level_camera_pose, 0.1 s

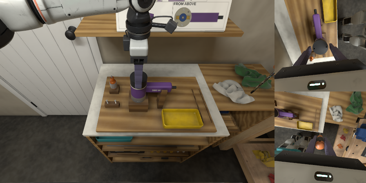R 374 172 257, 0 100 0, 100 0 0, 33. L 4 344 343, 0 100 1, 0 1 -100, 82. Base. Head 0 52. Camera 563, 0 79 62, 100 0 0
R593543314500600500600500500033 L501586336500600501500501400082 B500500500 E500500

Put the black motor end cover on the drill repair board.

R593543314500600500600500500000 L501588336 E500499
